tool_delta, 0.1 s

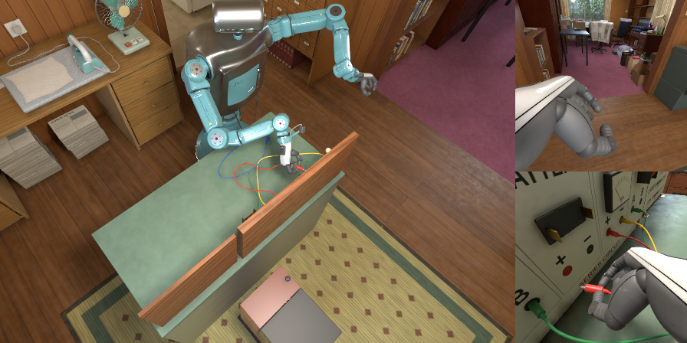R 233 1178 726, 67 72 -18, -48 24 -85, 1, tips 17 34 106, 18 57 108, 6 44 63. L 622 1135 1152, 52 71 -47, -68 1 -73, 14, tips 17 -26 107, 17 -68 108, 6 -43 75. Base. Camera 1294, 4 86 51, 100 -4 0

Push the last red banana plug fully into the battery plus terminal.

R508506514489504516499t501505498i501494497m500500500 L500500500500500500501t500500500i500500500m500500499 B500500500
